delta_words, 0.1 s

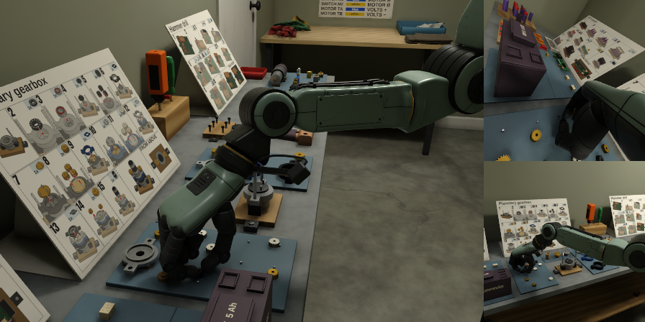R -67 431 539, -5 100 -3, -84 -6 -53, 0, tips 22 41 129, 24 68 131, 8 52 90, -13 48 80. Camera 437, 0 42 91, 100 0 0

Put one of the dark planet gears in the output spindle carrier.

R up 2t501505497i501495498m500499496r500500496
